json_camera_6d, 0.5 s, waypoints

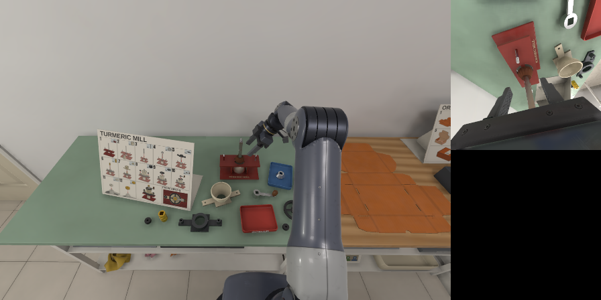R 109 -10 874, -53 59 61, 0 71 -70, 62. Base. Camera 781, 0 -70 -71
{"arm": {"position": [0.109, -0.010, 0.874], "rotation": [0.846, 0.376, 0.378, -0.005, 0.714, -0.700], "gripper": 0.062}, "base": [0.000, 0.000, 0.000]}

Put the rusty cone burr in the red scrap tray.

{"arm": {"position": [0.066, 0.037, 0.922], "rotation": [0.846, 0.376, 0.378, -0.005, 0.715, -0.699], "gripper": 0.062}, "base": [0.000, 0.000, 0.000]}
